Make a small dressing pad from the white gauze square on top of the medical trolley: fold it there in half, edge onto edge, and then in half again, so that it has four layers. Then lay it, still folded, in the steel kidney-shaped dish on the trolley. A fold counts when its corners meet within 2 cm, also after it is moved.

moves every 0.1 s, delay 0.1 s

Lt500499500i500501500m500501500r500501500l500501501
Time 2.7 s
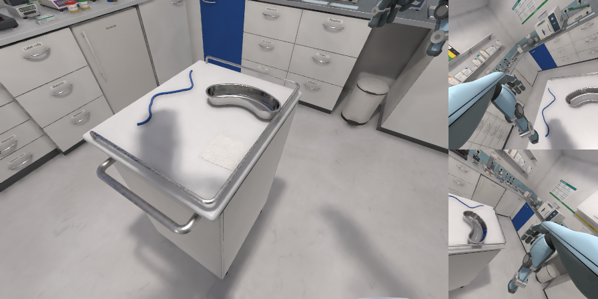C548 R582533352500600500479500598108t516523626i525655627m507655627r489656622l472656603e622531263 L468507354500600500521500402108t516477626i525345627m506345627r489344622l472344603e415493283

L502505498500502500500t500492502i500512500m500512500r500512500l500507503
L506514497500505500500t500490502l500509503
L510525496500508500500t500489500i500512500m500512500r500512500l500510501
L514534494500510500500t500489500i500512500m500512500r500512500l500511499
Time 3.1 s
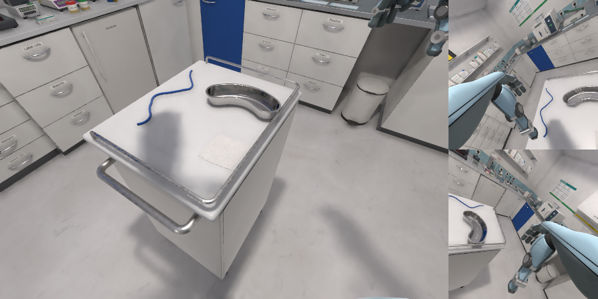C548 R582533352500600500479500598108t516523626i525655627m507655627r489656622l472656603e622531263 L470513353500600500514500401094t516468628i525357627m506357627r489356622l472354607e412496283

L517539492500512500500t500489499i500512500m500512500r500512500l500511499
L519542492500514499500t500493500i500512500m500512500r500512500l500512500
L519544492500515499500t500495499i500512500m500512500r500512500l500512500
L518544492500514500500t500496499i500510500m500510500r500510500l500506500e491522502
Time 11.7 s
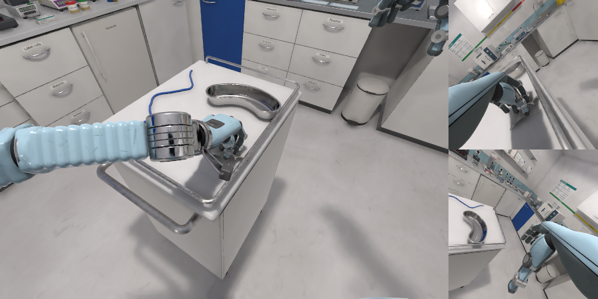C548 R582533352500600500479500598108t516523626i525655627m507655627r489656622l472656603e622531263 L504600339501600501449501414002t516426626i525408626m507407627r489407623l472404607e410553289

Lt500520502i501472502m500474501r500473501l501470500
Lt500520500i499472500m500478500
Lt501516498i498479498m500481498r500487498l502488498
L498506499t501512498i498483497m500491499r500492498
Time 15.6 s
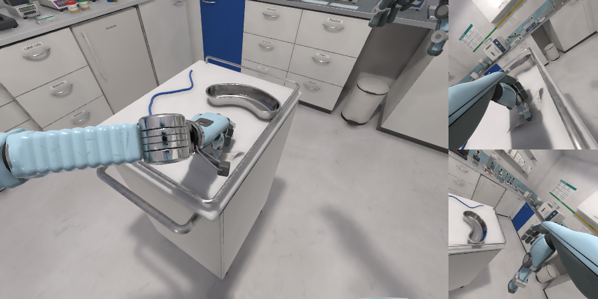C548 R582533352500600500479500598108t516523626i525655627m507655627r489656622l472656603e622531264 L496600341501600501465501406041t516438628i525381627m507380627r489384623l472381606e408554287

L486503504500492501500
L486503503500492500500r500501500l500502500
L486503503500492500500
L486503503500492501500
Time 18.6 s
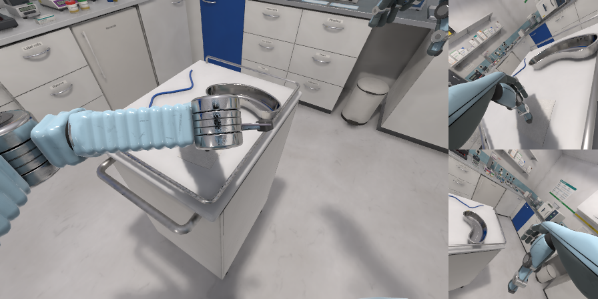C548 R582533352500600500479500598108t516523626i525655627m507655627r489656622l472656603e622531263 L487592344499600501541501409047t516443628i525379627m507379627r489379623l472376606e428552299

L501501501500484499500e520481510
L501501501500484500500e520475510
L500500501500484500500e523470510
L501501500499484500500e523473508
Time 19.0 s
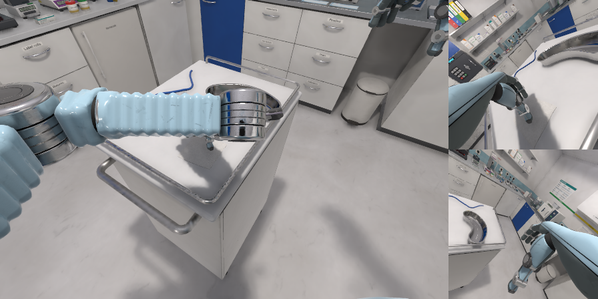C548 R582533352500600500479500598108t516523626i525655627m507655627r489656622l472656603e622531263 L487593344500600501562501422047t516443628i525379627m507379627r489379623l472376606e437542303

L500500501499484500500e524478506
L500500501500484500500e522482504
L501500500500484500500e523486503
L501500500500484500500e522488502
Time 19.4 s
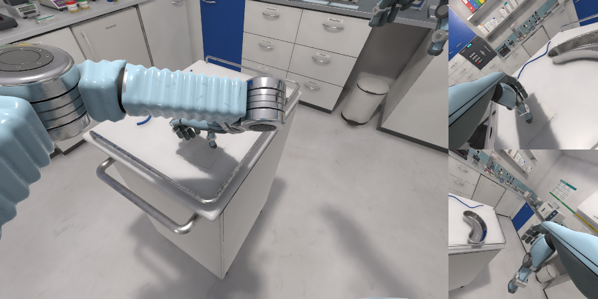C548 R582533352500600500479500598108t516523626i525655627m507655627r489656622l472656603e622531263 L488593345500600500580500440047t516443628i525379627m507379627r489379623l472376606e447533305

L501501500500486500500e519491501
L500501501500488500500e515494500
L500500500500493500500
hold
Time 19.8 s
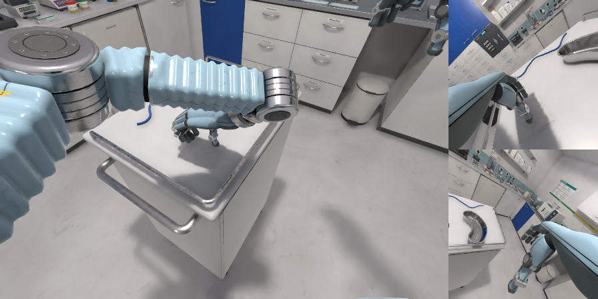C548 R582533352500600500479500598108t516523626i525655627m507655627r489656622l472656603e622531263 L488593345500600500589500455047t516443628i525379627m507379627r489379623l472376606e454531305

hold
hold
L500503501
L500509501
L500512501
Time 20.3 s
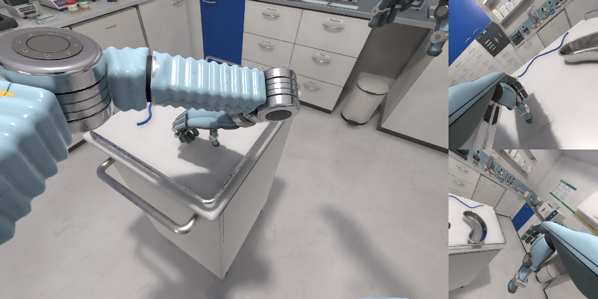C548 R582533352500600500479500598108t516523626i525655627m507655627r489656622l472656603e622531263 L488594345500600500589500455047t516443628i525379627m507379627r489379623l472376606e454532305

L500511501
L499508500
L499506499
L499504500
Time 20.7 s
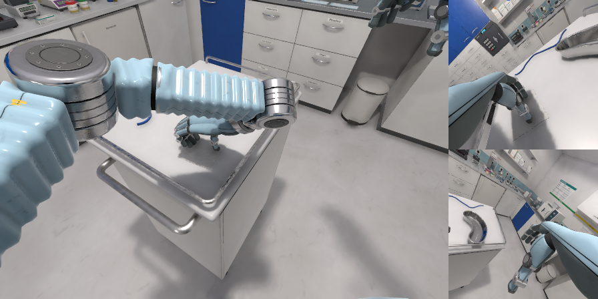C548 R582533352500600500479500598108t516523626i525655627m507655627r489656622l472656603e622531263 L488599345500600500589500454047t516443628i525379627m507379627r489379623l472376606e454535305

L500504500
L500504500
L500505499
hold
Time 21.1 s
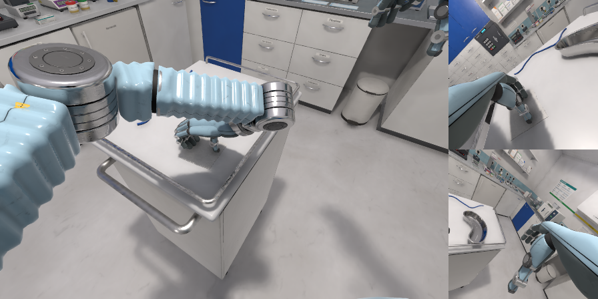C548 R582533352500600500479500598108t516523626i525655627m507655627r489656622l472656603e622531264 L488600346500600501589501455047t516443628i525379627m507379627r489379623l472376606e454535305

hold
Lt501501500
Li501499501
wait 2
L500504500t500495499i500505500m500505500r500505500l500505500
hold
Li500505500m500505500l500505500
L500503499t500495499i500505500m500505500r500505500l500505500
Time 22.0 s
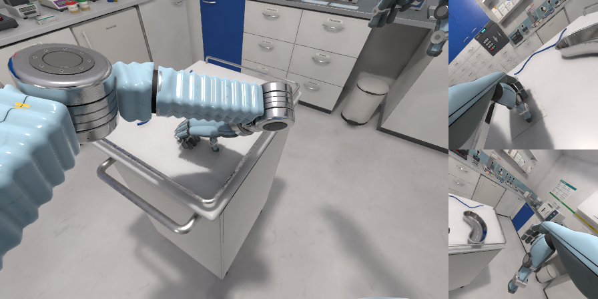C548 R582533352500600500479500598108t516523626i525655627m507655627r489656622l472656603e622531263 L488600346500600501589501455039t516438627i525383627m507383627r489383623l472380606e454535305

Lt500495499i500505500m500505500r500505500l500505500
Lt500495499i500505500m500505500r500505500l500505500
Lt500495502i500505501m500505501r500505500l500505500
L500503499t500496500i500505501m500505500r500505500l501505500
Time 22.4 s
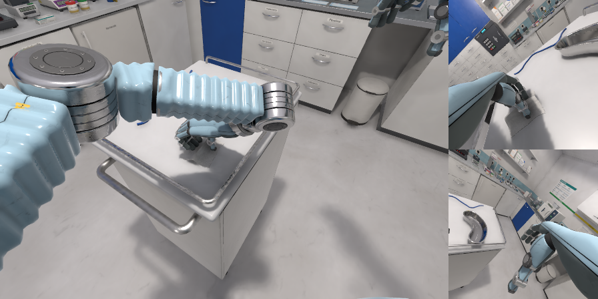C548 R582533352500600500479500598108t516523626i525655627m507655627r489656622l472656603e622531263 L488600346499600501589501455027t516432626i525388626m507388627r489388623l472386606e454535305

Lt500495500i500505501m500505500r500505500l501505500
Li500505500m500505500r500505500l500505500
L499504500i500505500m500505500r500505500l500505500
Li500505500m500505500r500505500l500505500
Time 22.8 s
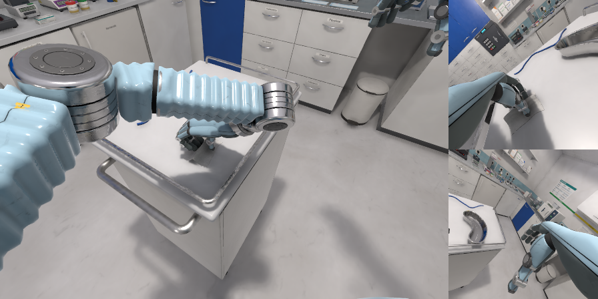C548 R582533352500600500479500598108t516523626i525655627m507655627r489656622l472656603e622531263 L488600346500600501589501455016t516426627i525394627m506394627r489394623l472392606e454535305

Li500505501m500505500r500505499l500505500
Lt500497500i500505501m500505500r500505499l500505500
Lt500494499i500505500m500505500r500505500l500505500
Lt500495499i500505500m500505500r500505500l500505500
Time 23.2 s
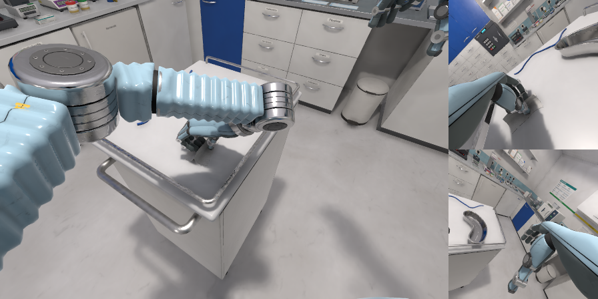C548 R582533352500600500479500598108t516523626i525655627m507655627r489656622l472656603e622531264 L488600346500600501589501455008t516424627i525400627m506400627r489400622l472398606e454535305

Lt500501500i500506500m500505500r500505500l500505500
Lt500508502m500505500r500505500l500505500
Li499506501m500505500r500505500l500505500
Li499506500m500505500r500504500
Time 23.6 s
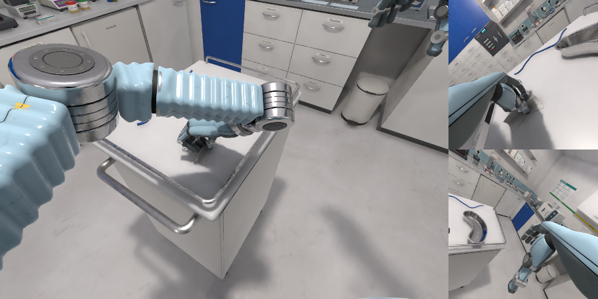C548 R582533352500600500479500598108t516523626i525655627m507655627r489656622l472656603e622531263 L488600346500600501589501455003t516425627i525406627m507405627r489406622l472404606e454535305

Lt500495499i499502500m500501500
Lt501489497i499503499m500501499
Lt501485496i499504499m500503499
L500504499t501485495i499506498
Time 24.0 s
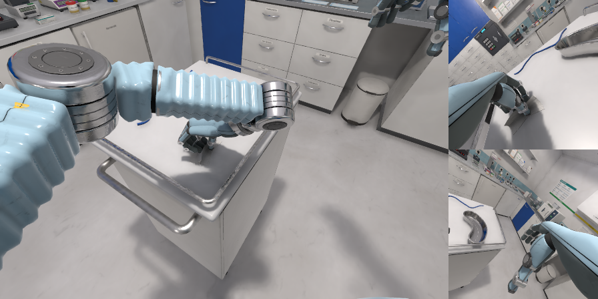C548 R582533352500600500479500598108t516523626i525655627m507655627r489656622l472656603e622531264 L488600346500600500589500455001t516425628i525408627m507406627r489409622l472407606e454535305

L499503500
hold
L500503499
hold
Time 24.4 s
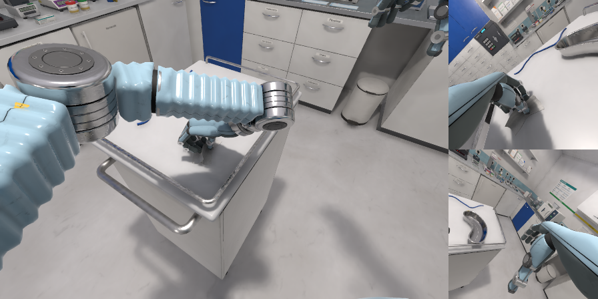C548 R582533352500600500479500598108t516523626i525655627m507655627r489656622l472656603e622531263 L488600346500600500589500455000t516424627i525408627m507406627r489409622l472407606e454535305

hold
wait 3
L499492500498503496500t501488496i499505499e491486500
L498484500496507493500t501489497m499504499e484476500
L496482499494510493500i499504499e478471498
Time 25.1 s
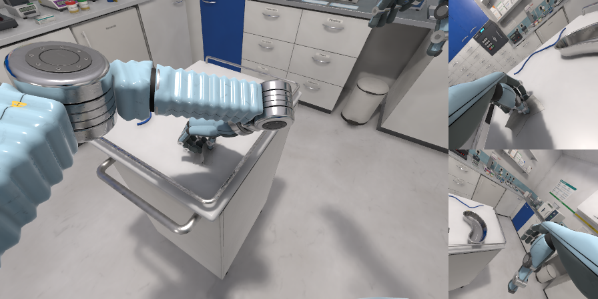C548 R582533352500600500479500598108t516523626i525655627m507655627r489656622l472656603e622531263 L488597345504600498588496452000t516424627i525408627m507406628r489409622l472407606e450530305

L495485497493513493500t501490497e476472496
L496489497494515494500t501489497i498506499m500506499e476478495
L497494497494516496500
L497498498494517498500
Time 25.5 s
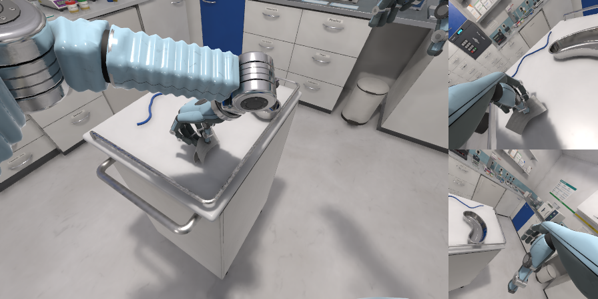C548 R582533352500600500479500598108t516523626i525655627m507655627r489656622l472656603e622531263 L487592344511599488575484436000t516424627i525408628m507406628r489410622l472407606e440521303

L497497499495517498500m499505499
L497498499494517497500
L498498498494517497500
L498498497494517498500
